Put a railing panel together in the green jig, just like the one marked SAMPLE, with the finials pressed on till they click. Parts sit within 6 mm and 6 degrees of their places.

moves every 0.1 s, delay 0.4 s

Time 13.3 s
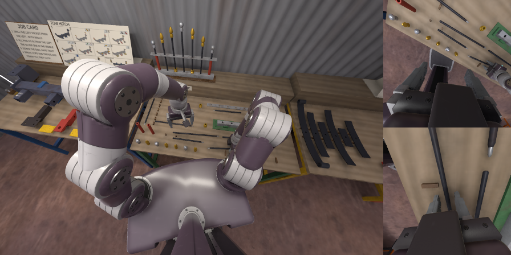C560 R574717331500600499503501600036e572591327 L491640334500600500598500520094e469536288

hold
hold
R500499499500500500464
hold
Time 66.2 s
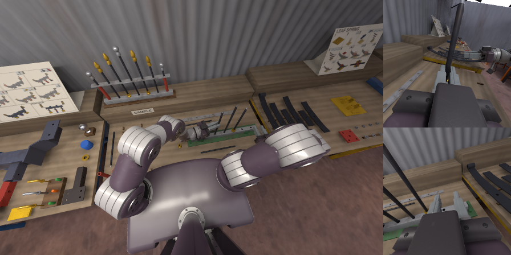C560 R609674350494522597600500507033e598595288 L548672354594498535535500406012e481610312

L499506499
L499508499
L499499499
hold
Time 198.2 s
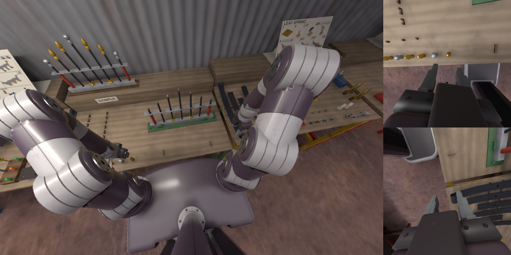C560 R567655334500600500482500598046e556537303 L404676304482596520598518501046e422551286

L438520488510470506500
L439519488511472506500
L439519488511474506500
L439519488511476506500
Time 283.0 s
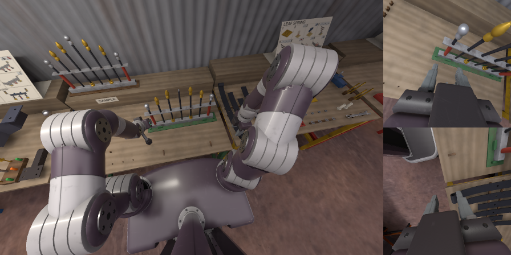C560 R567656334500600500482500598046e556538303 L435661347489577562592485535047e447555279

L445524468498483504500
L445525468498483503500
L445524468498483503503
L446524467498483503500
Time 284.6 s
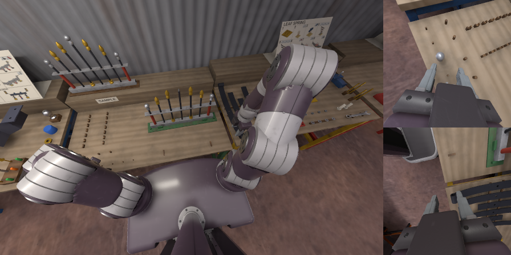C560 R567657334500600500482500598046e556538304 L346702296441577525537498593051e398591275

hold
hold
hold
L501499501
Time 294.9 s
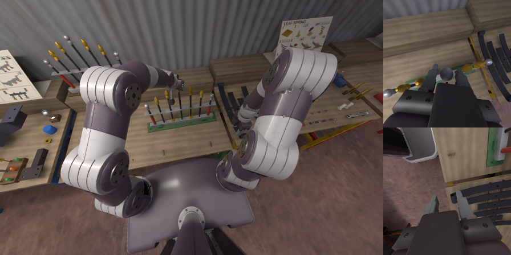C560 R566656334500600500482500598046e555539301 L486630390514577562597501476045e464546299

hold
L498491492
L496483485
L494475476
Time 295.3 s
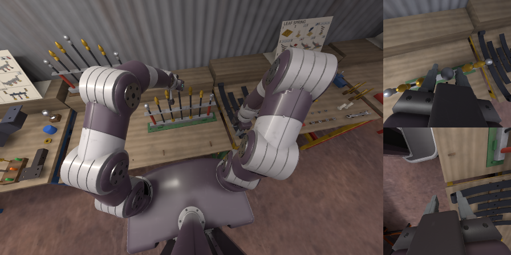C560 R567656334500600500482500598046e555538301 L486630390514577562597501476045e464545298

L492472468
L490475461500500499500
L489481457
L489486455
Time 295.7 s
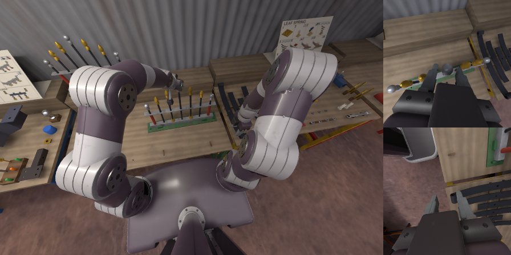C560 R566656334500600500482500598046e555538301 L485625386514577562597501476045e463543295

L489489455
Re500500499 L491492463e492487469
Re500500498 L493495475499500501500e495489481
L496498487
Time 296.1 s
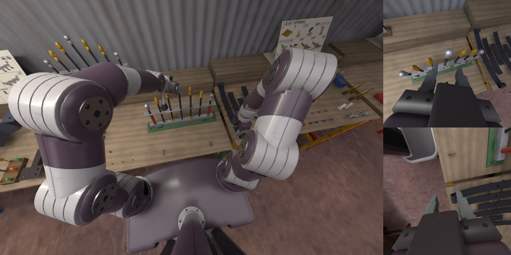C560 R567656334500600500482500598046e555539302 L481616370515576563597501476045e459534280

hold
hold
hold
hold
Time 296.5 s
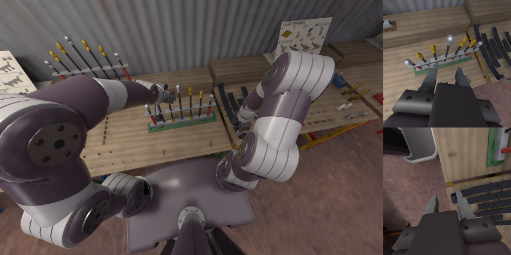C560 R567657334500600500482500598046e555540302 L478614357515576563597501476045e455530266

hold
hold
hold
hold
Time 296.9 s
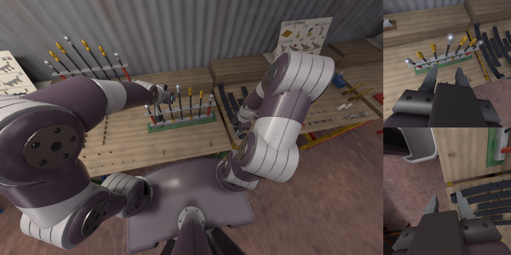C560 R567657334500600500482500598046e555540301 L478614356515577562597501476045e455530265

hold
hold
hold
hold
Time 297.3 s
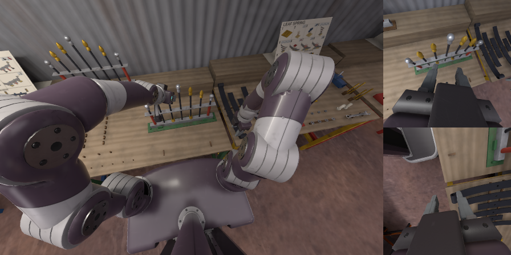C560 R567657334500600500482500598046e555540301 L478614356515577562597501476045e455530265

hold
hold
hold
hold
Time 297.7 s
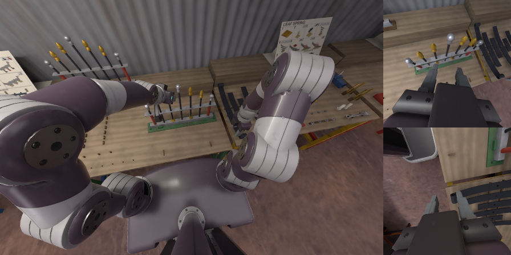C560 R567657334500600500482500598046e555540301 L478614356515577562597501476045e455530265

done
